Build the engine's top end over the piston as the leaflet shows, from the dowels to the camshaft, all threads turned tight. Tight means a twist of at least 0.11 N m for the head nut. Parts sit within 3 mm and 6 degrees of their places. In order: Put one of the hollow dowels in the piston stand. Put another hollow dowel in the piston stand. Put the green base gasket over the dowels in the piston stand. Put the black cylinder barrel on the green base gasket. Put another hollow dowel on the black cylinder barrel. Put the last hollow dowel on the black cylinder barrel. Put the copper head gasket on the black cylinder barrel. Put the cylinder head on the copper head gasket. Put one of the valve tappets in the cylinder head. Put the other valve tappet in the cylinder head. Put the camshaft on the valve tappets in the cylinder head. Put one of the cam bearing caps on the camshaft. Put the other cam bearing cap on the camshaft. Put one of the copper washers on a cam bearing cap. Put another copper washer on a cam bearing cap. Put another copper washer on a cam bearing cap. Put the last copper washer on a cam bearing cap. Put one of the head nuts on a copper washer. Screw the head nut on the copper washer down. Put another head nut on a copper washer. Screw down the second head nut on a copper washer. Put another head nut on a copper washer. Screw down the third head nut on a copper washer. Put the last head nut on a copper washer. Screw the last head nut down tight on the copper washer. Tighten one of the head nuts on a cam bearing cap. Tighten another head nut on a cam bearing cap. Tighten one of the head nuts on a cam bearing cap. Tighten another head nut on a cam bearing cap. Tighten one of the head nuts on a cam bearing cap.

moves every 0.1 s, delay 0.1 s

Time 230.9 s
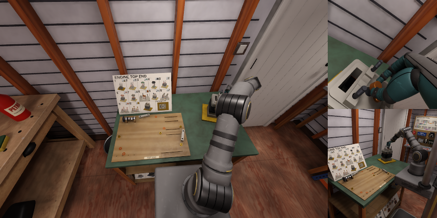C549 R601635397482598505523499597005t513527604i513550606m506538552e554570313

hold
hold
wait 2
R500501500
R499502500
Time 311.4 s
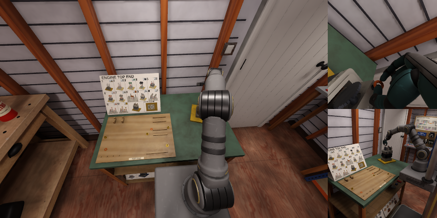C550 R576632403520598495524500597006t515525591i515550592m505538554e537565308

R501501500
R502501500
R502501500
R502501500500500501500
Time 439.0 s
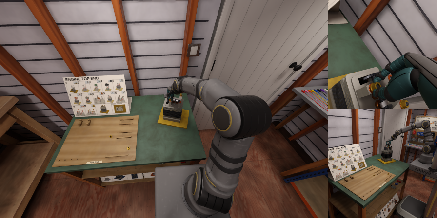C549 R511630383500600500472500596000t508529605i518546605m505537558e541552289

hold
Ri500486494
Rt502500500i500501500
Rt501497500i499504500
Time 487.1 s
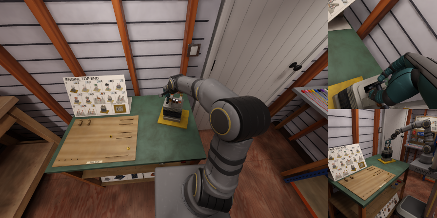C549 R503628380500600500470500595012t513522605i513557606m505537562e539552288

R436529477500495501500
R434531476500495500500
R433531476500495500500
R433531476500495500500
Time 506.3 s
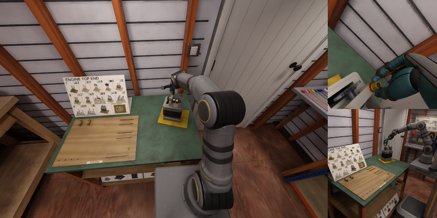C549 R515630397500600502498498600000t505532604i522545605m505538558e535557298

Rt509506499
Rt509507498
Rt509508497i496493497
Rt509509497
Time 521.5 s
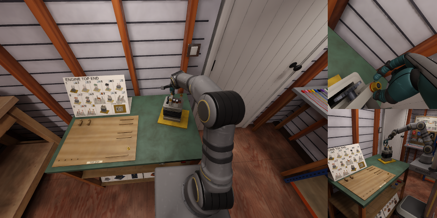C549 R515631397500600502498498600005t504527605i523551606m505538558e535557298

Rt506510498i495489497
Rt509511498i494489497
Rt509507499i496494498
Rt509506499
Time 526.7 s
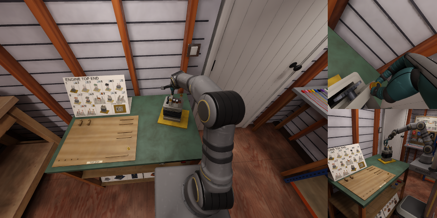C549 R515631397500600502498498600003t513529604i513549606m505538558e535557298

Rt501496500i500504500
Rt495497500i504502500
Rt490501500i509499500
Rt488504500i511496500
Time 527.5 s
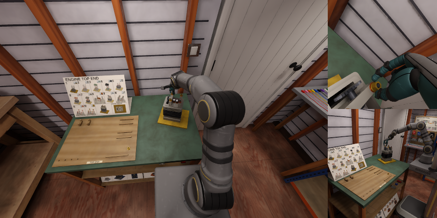C549 R515631397500600502498498600000t504531604i523547605m505538558e535557298

Rt509507499i496493498
hold
Rt509507498i496494497
Rt509508497
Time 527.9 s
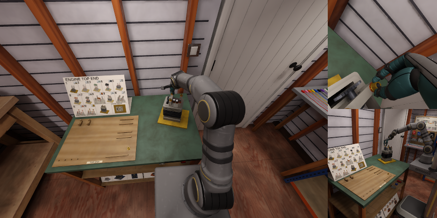C549 R515631397500600502498498600000t506531605i520546606m505538558e535557298

Rt509509497i496492496
Rt509510496
Ri497491496
Rt508511496
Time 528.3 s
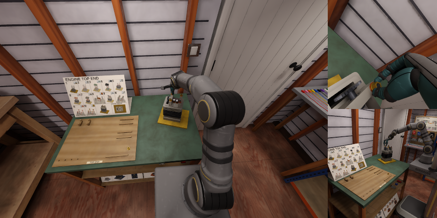C549 R515631397500600502498498600002t510529605i516549606m505538558e535557298

hold
Rt504499500i499501500
Rt503496500i499504500
Rt502496500i499504500
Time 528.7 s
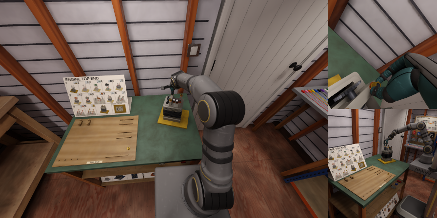C549 R515631397500600502498498600004t514528605i513551606m505538558e535557298

Rt497497500i502503500
Rt492499500i507500500
Rt488503500i510497500
Rt489505500i509495500
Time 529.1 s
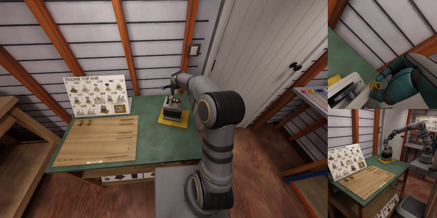C549 R515631397500600502498498600008t510525605i518553606m505538558e535557298

Rt496507499i504494499
Rt503509499i498491498
Rt508511498i495489497
Rt510507499i495492498
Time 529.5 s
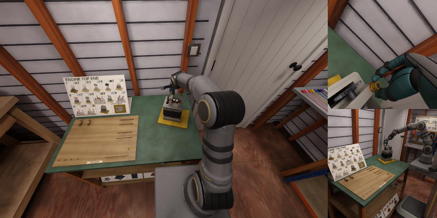C549 R515631397500600502498498600000t504531604i522545605m505538558e535557298

hold
hold
Rt509508498i497493497
Rt509509497i497492496
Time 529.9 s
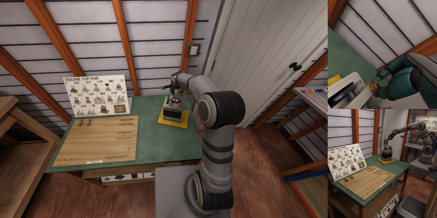C549 R515631397500600502498498600000t507530605i520546606m505538558e535557298

Ri496492496
Rt509510496
Ri497490496
Rt507511496
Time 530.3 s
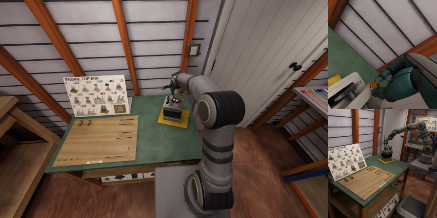C549 R515631397500600502498498600002t511529605i516549606m505538558e535557298

Rt504500500i498500500
Rt503498500i499503500
Rt502496500i499505500
Rt499496499i500503499
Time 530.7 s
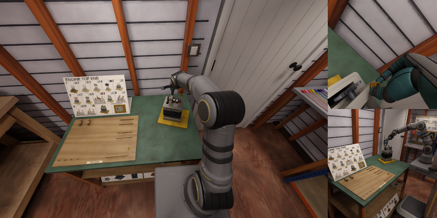C549 R515631397500600502498498600005t515527605i513551606m505538558e535557298

Rt494498500i505502500
Rt490502500i510498500
Rt489505500i511496500
Rt493506500i506494500
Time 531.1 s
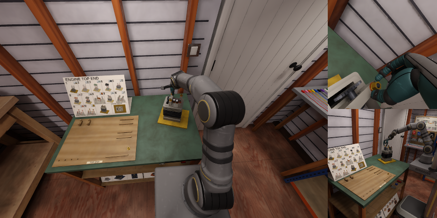C549 R515631397500600502498498600007t508525605i520553606m505538558e535557298

Rt500508499i500492499
Rt506510499i495490498
Rt509511498i495489497
Rt509507499i496493498
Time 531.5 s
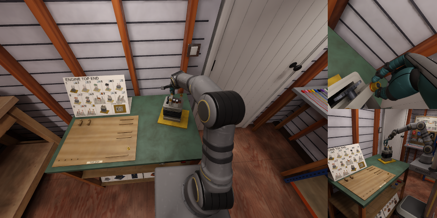C549 R515631397500600502498498600000t505532604i521545605m505538558e535557298

Ri497494497
Rt509507498i496493497
Rt509508497
Rt509509496i496492496
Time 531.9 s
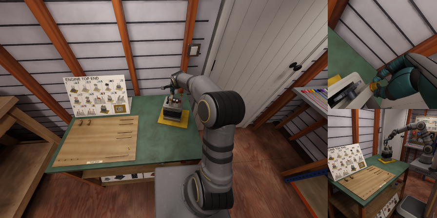C549 R515631397500600502498498600000t507530605i519547606m505538558e535557298

Rt509510496
Rt509511496
R501500500i499490496
hold
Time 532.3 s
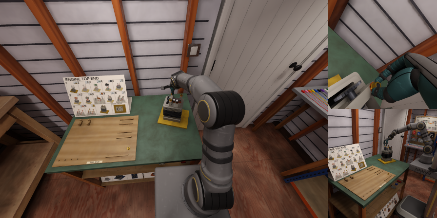C549 R515631397500600502498498600002t512529604i515549606m505538558e535557298

Rt503499500i498502500
Rt503496500i499504500
Rt501496500i499504500
Rt497497500i503503500
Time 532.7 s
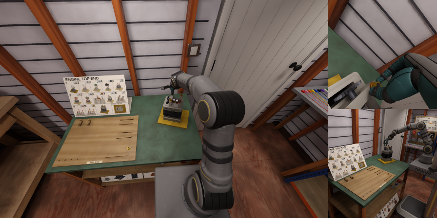C549 R515631397500600502498498600006t515527605i513552606m505538558e535557298

Rt491500500i508500500
Rt488503500i511497500
Rt491506500i509494500
Rt497507499i502493499
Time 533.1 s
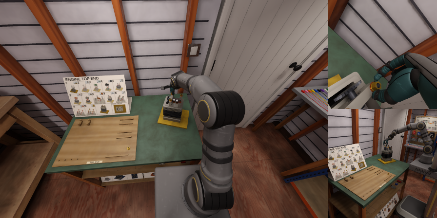C549 R515631397500600502498498600006t505526605i522552606m505538558e535557298

Rt505510499i497490498
Rt508511498i494489497
Rt510507499i496493498
hold
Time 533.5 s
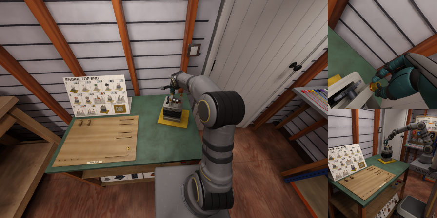C549 R515631397500600502498498600000t505532604i521545605m505538558e535557298

Rt509507498i497494497
Ri496493497
Rt509509497
Ri496492496
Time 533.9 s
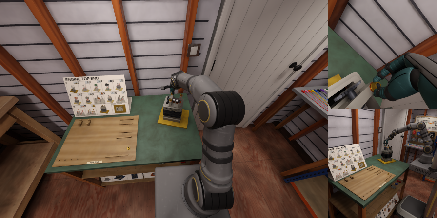C549 R515631397500600502498498600000t507530605i519547606m505538558e535557298

Rt509510496i497491496
hold
Rt507512496
Rt504500500i499501500
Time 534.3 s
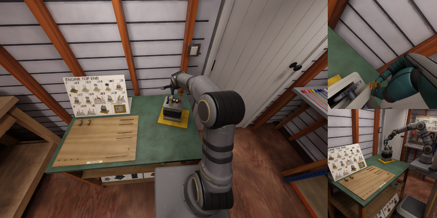C549 R515631397500600502498498600002t512529605i514549606m505538558e535557298

Rt503497500i498504500
Rt503496500i499504500
Rt499497500i501503500
Rt493499500i506501500
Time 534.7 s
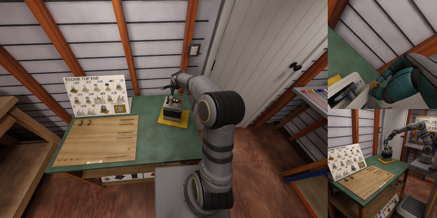C549 R515631397500600502498498600007t516526605i513553606m505538558e535557298

Rt489502500i510498500
Rt489505500i510495500
Rt494506499i505494499
Rt502509499i499492499
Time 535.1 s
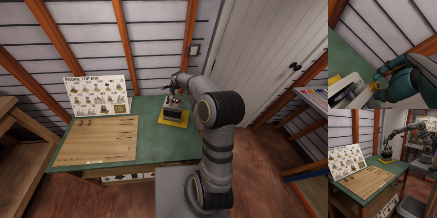C549 R515631397500600502498498600004t504528605i524550606m505538558e535557298

Rt507510498i495489497
Rt509510498i495489497
Rt509506499i496494498
hold
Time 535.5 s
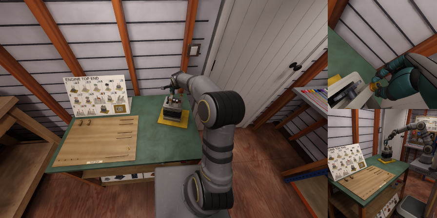C549 R515631397500600502498498600000t505532604i522545605m505538558e535557298

Rt509507498i496494497
Rt509508497
Rt509509496i496492496
Rt509510496
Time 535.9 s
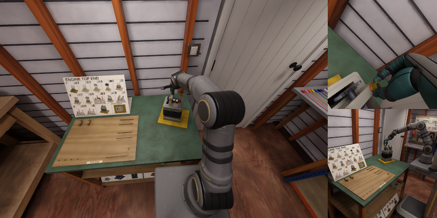C549 R515631397500600502498498600001t508530605i518548606m505538558e535557298

Ri497490496
hold
Rt506512496
Rt503498500i500502500
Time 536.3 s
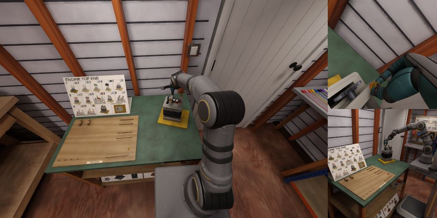C549 R515631397500600502498498600002t513529604i513549606m505538558e535557298

Rt502496500i499505500
R500500500t501496500
Rt495497500i504502500
Rt490501500i509499500
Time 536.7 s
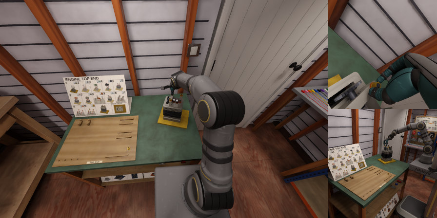C549 R515631397500600502498498600008t515525604i513553606m505538558e535557298

Rt488504500i511496500
Rt492506500i508495500
Rt499508499i502493499
Rt506510499i496490498
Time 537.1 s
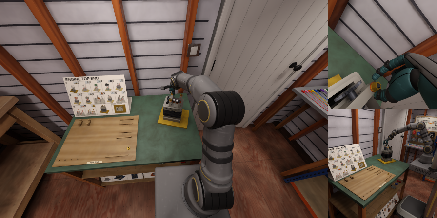C549 R515631397500600502498498600003t503529605i524549606m505538558e535557299

Rt509511498i494489497
Rt509507499i495493498
hold
Rt509507498i497494497
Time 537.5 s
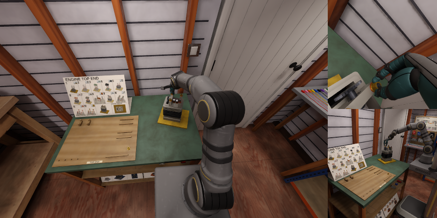C549 R515631397500600502498498600000t506531605i520546606m505538558e535557299

Rt509508497
Rt510509496i497493496
Rt509510496i496492496
Rt509511496
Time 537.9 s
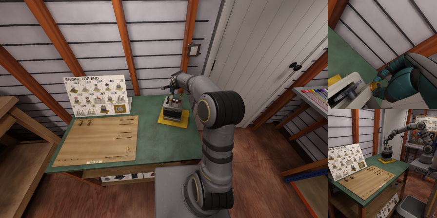C549 R515631397500600502498498600001t509529604i518548606m505538558e535557299

hold
hold
Rt503499500i499501500
Rt503496500i499504500
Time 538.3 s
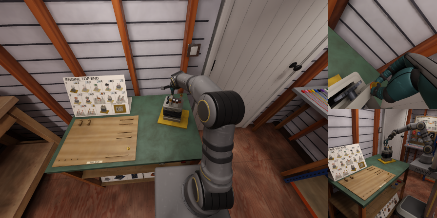C549 R515631397500600502498498600003t513529604i514549605m505538558e535557299

Ri499505500
Rt498497500i502503500
Rt492500500i507501500
R501500500t488503500i510497500
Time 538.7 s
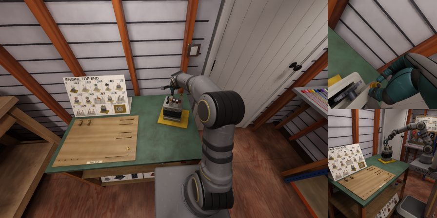C549 R515631397500600502498498600009t514525605i514554606m505538558e535557299

Rt489505500i509495500
Rt496507499i504493499
Rt503509499i498491498
Rt508511498i494489497
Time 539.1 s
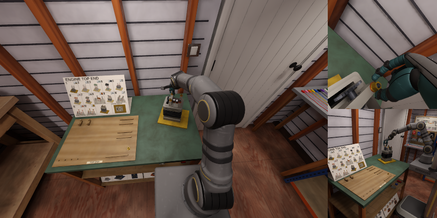C549 R515631397500600502498498600000t503530604i524548605m505538558e535557299

Rt510507499
hold
Ri497494498
Rt509507498
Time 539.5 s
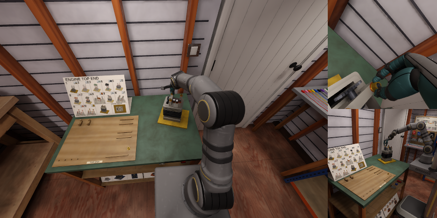C549 R515631397500600502498498600000t506531605i520546605m505538558e535557299

Rt509508498
Ri498493497
Rt509509497i498492496
hold
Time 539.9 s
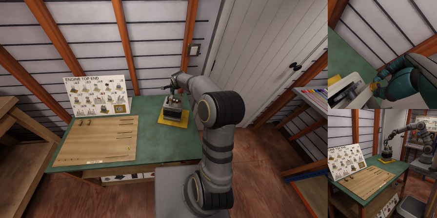C549 R515631397500600502498498600000t507530605i519547606m505538558e535557299

Ri498492497
Rt503499500i498502500
Rt502497500i499504500
Rt501495500i500505500
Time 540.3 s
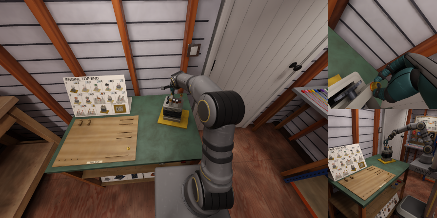C549 R515631397500600502498498600003t508528604i517549606m505538558e535557299

Rt500497500i502503500
Rt497500500i504501500
Rt494503500i506498500
Rt494504500i506496500
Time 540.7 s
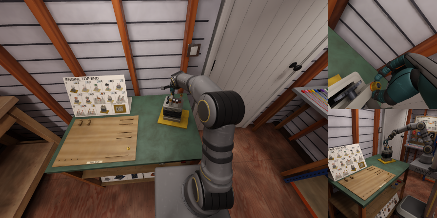C549 R515631397500600502498498600007t507525604i520553606m505538558e535557299

Rt497505500i503495500
Rt502507499i498493499
Rt507510498i495490497
Rt509510498i495489497
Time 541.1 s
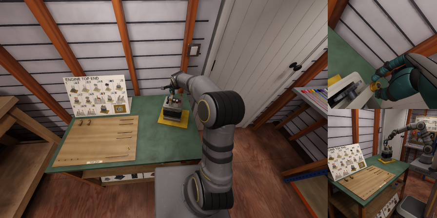C549 R515631397500600502498498600000t504531604i523546605m505538558e535557299

Rt509507499i496493498
hold
hold
hold
Rt508507498i498493497
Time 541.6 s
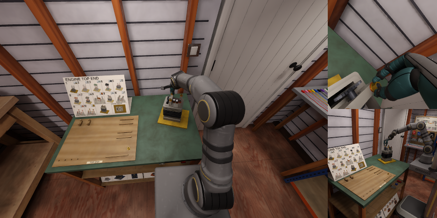C549 R515631397500600502498498600000t506531605i520546606m505538558e535557299

hold
Rt508508498
Ri497493497
Rt508508498
Rt500499500i501502500
Rt498497500i503504500
Rt498497500i504504500
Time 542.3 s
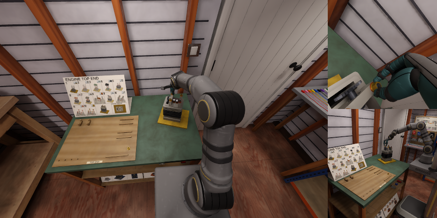C549 R515631397500600502498498600000t506530604i519548606m505538558e535557299

Rt498499500i503502500
Rt498500500i503500500
Rt497502500i502498500
Rt498503500i501497500
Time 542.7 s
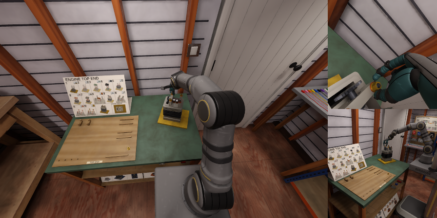C549 R515631397500600502498498600004t504528604i523551606m505538558e535557299

Rt502505500i499495499
Rt507508499i496492498
Rt509510498i494490497
Rt510507499
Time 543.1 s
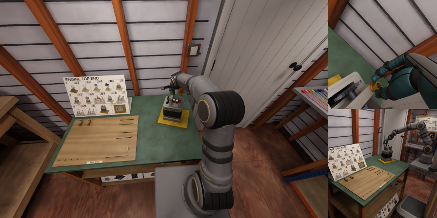C549 R515631397500600502498498600000t504532605i523546605m505538558e535557299

Rt509506499i497493498
hold
Ri498493497
Ri497493497
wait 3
